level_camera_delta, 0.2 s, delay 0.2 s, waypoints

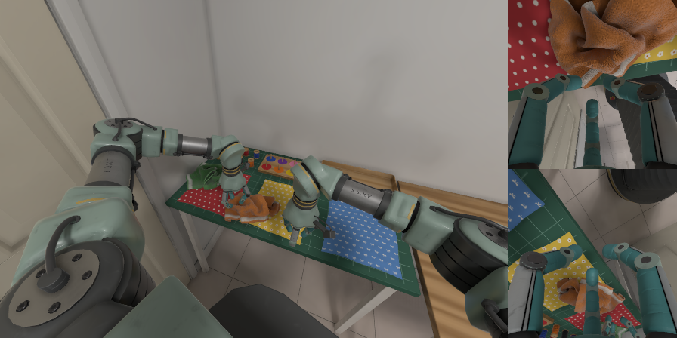R 128 524 323, 0 100 0, -100 0 -10, 31, tips 0 -24 146, 20 12 147, -20 12 147. L -76 565 494, 0 100 0, 100 0 -8, 32, tips 0 24 147, 21 -12 147, -21 -12 147. Base. Head 37 39. Camera 1441, 0 63 77, 100 0 0

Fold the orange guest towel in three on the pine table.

R500500500500500500499t500499500i501501499m500500499 L460524492501505500501t500500499i500500500m499500500 B500500500 E495502
